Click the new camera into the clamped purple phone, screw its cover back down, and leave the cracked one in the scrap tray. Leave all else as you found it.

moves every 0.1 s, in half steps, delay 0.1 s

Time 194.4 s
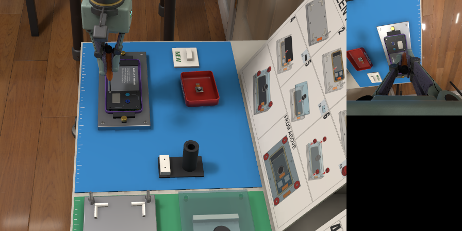C546 R478684460500600500401500510009e544639520

R497496497500454500500e497488500
R497500497500424500500e496480501
R499500499500400500500
R500500500500388500500e499474507
R500500500500386500500
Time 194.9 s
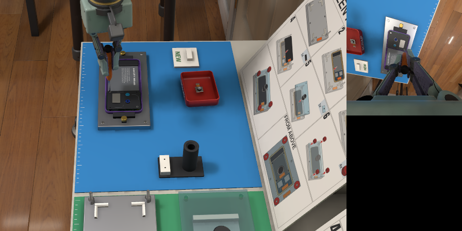C546 R478683460500600500412500452009e543634521

R501498501500388500500e499474507
R500498500499388501500
R500500500500386500500
R500502500500388500500
R500500500500386500500e497480506
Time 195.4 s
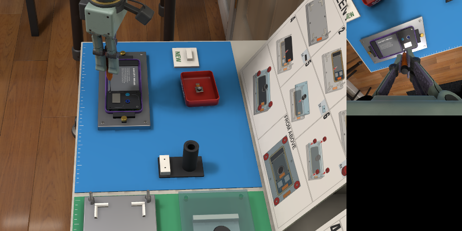C546 R478683460500600500494500400009e542629522

R500498500500388500500e494470509
R500498500500388500500
R500500500500386500500e499488504
R500500500499388501500e501500501
R500500500499388501500
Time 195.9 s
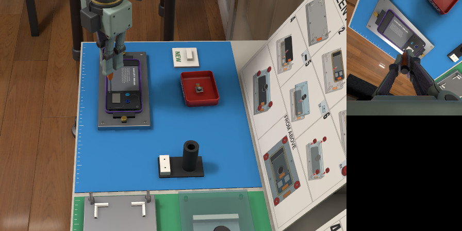C546 R478683460500600500582500442009e542625523

R500500500500388500500e501506499
R500500500500388500500
R500500500500386500500
R500500500500386500500
R500500500500386500500e501504499
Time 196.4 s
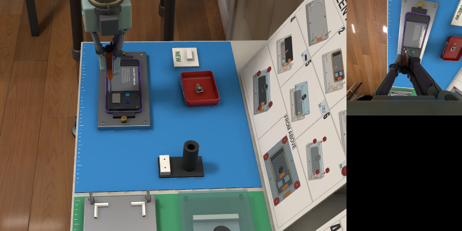C546 R478683460500600500593500538009e541623524

R500500500499386501500e503512497
R500500500499386501500
R500500500500392500500e501506499
R500500500500422500500
R500502500501454501500
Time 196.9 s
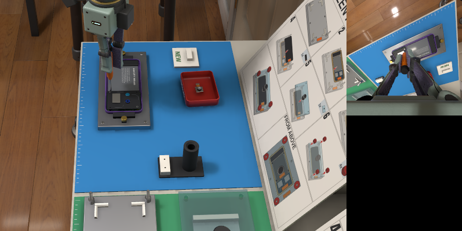C546 R478683460500600500520500598009e542625523

R500504500500480500500
R500506500500492500500
R500506500
hold
hold
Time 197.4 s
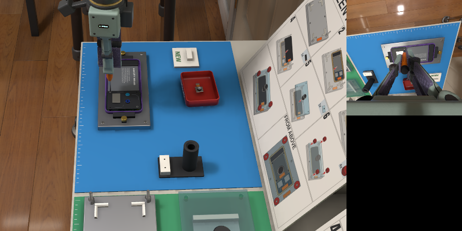C546 R478684460500600500506500600009e542625523

R500502500500524500500
R500504500500550500500
R500504500500578500500
R499504501500600500500
R499504501500614500500e503530491
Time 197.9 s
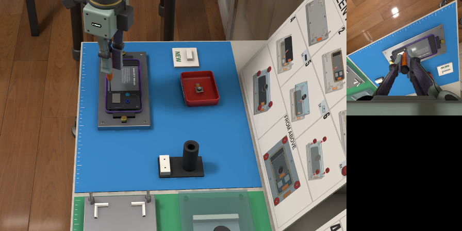C546 R478684460500600500553500585009e543630522

R499504501500616500500
R499504501501614499500e501524493
R499504501501616499500
R499504501500614500500e501526493
R499504501501616501500
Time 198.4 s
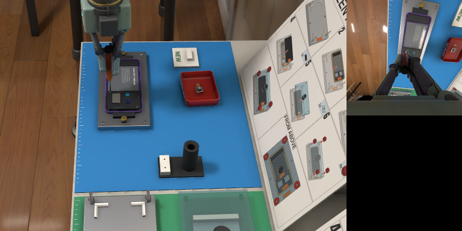C546 R477684460500600500600500500009e543636521

R500504503501616501500e501522496
R500504503500614500500
R500504503500616500500e500516497
R501504501501618499500e499490501
R501504501503616500500e500488503
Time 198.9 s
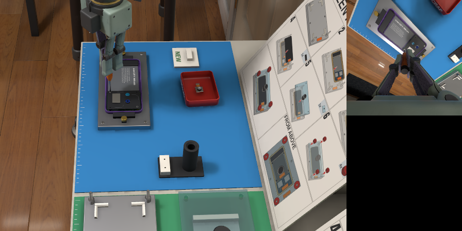C546 R477684460500600500552499414009e543639520

R501504501501612501500
R501504501500616500500e500516497
R501504501501616499500e500498500
R500504500501616499500e500486503
R501504501501614499500
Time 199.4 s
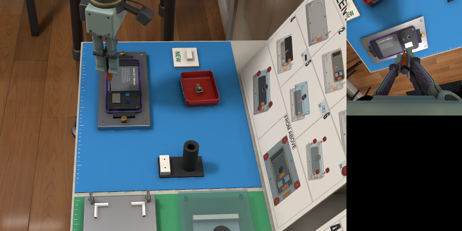C546 R478684460500600500456500410009e544639520

R501504501501616501500e500514497
R501504499501614501500e500510497
R501504499503614500500e500488503
R500504500501608499500e499490501
R500504500500580500500
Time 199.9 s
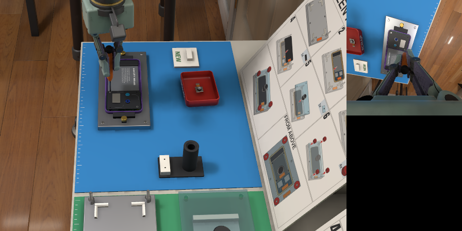C546 R478684460500600500401500489009e544638520

R500502500500548500500
R500498500500522500500
R500494500501504499500
R499494499500478500500
R497496497500454500500e497484500
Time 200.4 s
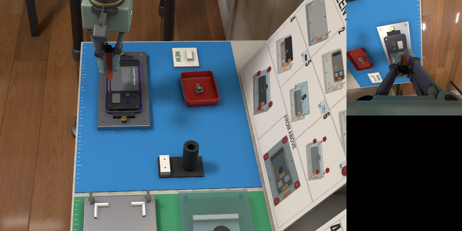C546 R478684460500600500400500505009e543639520

R499500499500424500500
R499500499500400500500e499476504
R500500500500388500500
R500498500500388500500e499474507
R500500500500386500500
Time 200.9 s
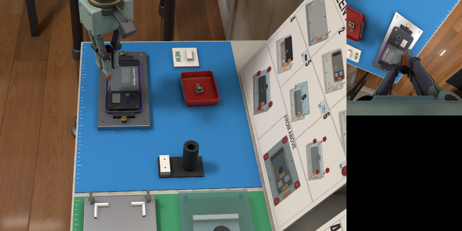C546 R478683460500600500430500429009e543634521

R500500500500386500500e497470509
R500500500499386501500
R501500501499388501500
R500500500500386500500
R500500500500386500500
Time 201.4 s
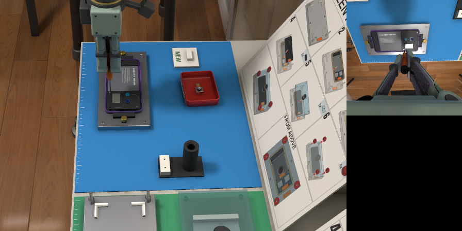C546 R478684460500600500523500403009e543628523

R499500499500386500500e494474506
R500500500500388500500
R500498500500386500500e499494501
R500500500499384501500
R500500500499388501500
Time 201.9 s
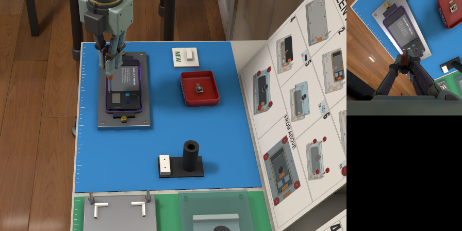C546 R478684460500600500595500468009e542625523

R500500500500388500500e501504499
R500500500501388501500
R500500500501384501500
R500498500500388500500
R500498500500386500500e501508499
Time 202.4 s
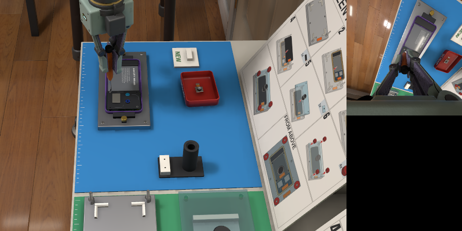C546 R478683460500600500577500563009e541623524

R500500500500388500500
R500502500500392500500
R500500500500418500500
R500500500500452500500e503506500
R501504499500480500500e507522496
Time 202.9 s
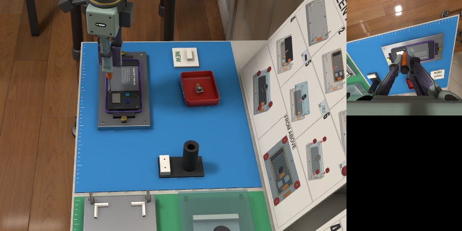C546 R478683460500600500510500600009e541623524

R500508500e507528493
hold
R499506501500500500500
hold
hold
R500502500
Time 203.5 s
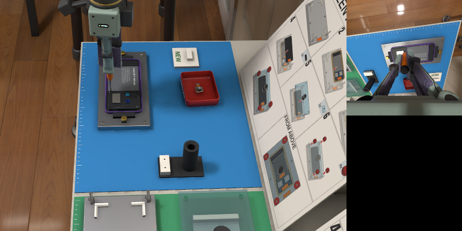C546 R478684460500600500507500600009e542627523

R500498500
hold
R499498501
R499502501
R500506500
hold
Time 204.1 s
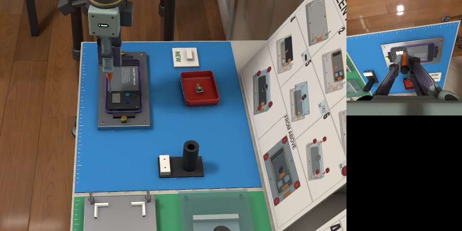C546 R477684460500600500507500600009e542627523

hold
R500502500
R500498500
hold
R501498499
R501502499
R500506500
R500506500
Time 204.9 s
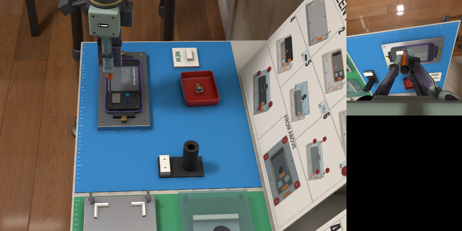C546 R478684460500600500507500600009e542627523

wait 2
R500502500
R500498500
R499496499
R497496497
R499498499
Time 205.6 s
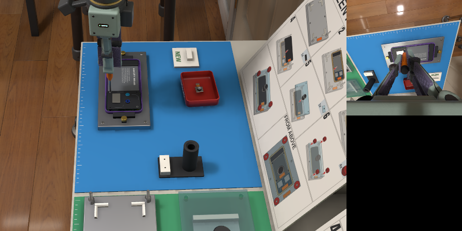C546 R477683459500600500507500600009e542627523

R501502501
R503504503
R501508501
hold
hold
R500502500
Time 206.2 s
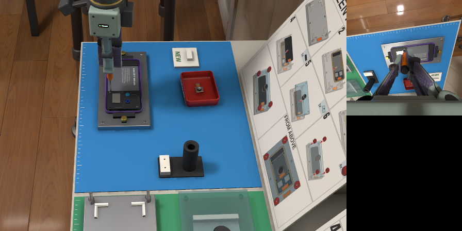C546 R478684460500600500507500600009e542627523

R500498500
R499496499
R497496497
R499498499
R501502501
R501504501
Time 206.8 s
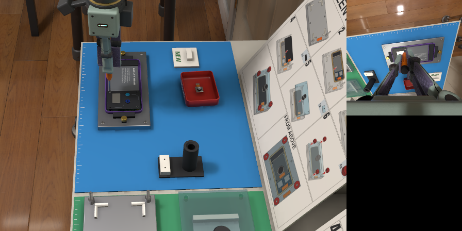C546 R478684459500600500507500600009e542627523

R501508501
hold
hold
R500490500
R500476500
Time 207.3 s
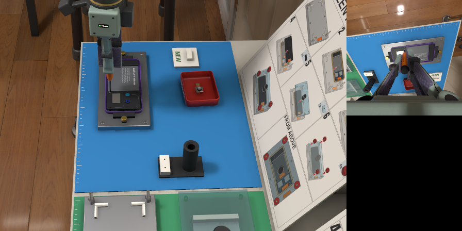C546 R478684460500600500507500600009e542627523

R500476500
hold
hold
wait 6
R499506501500504500500e500500500
R497512500500506500500e500502500
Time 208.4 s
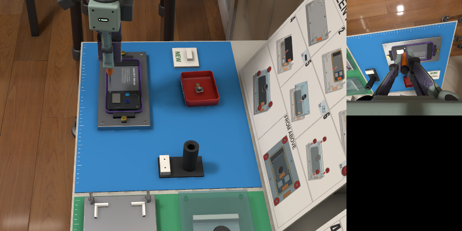C546 R478681460500600500508500600009e542626523

R499516499500506500500e501506499
R500514500e501506499
R500512500e503504500
R500510500
hold
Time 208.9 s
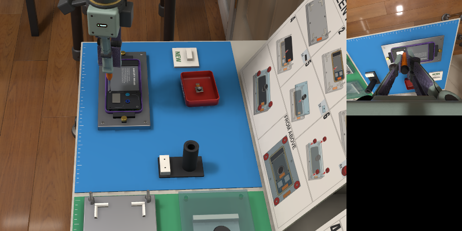C546 R477684460500600500511500599009e542627523

hold
hold
R500502500500522500500
R500504500500548500500
R499504501500578500500e504522496
